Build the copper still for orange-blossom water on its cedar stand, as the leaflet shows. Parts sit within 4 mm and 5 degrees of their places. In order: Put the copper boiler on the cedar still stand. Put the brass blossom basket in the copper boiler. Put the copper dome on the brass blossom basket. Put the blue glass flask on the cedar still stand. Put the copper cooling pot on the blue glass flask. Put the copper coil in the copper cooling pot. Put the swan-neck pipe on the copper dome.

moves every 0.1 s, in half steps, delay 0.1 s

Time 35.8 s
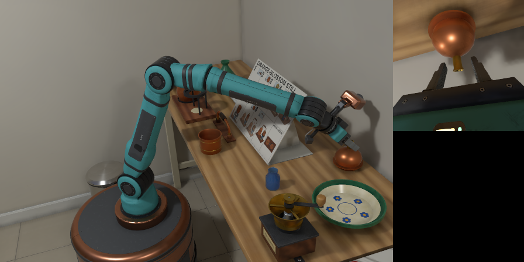C530 R625699546569571514480501598054

R498498501500500500460
R498496501500500500463
hold
hold
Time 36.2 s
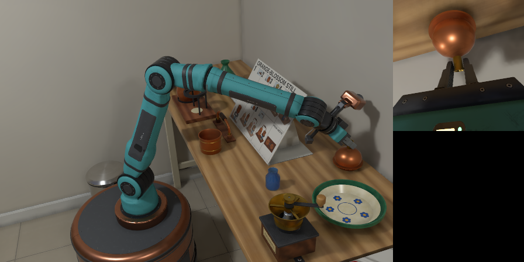C530 R625699546569571514480500598022

hold
R495480503
R492460500500498500500
R480428496500496500500
R468402489500494500500
R449380481501494498500
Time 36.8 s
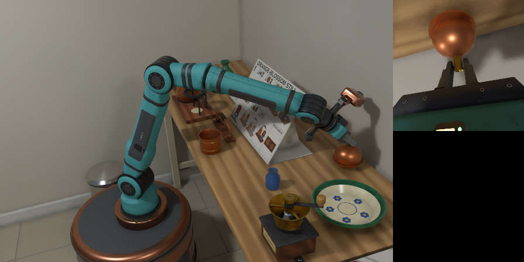C530 R624693546569571515478500598022

R434370475501492498500
R427368471501492498500
R423368470500492500500
R421370471500490500500
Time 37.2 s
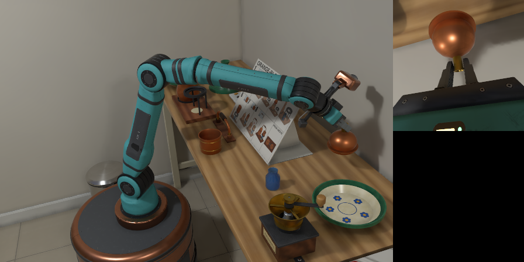C530 R616676542569570518475500597022

R417372477500490500500
R409376485500490500500
R401382497500490500500
R392392513500490500500
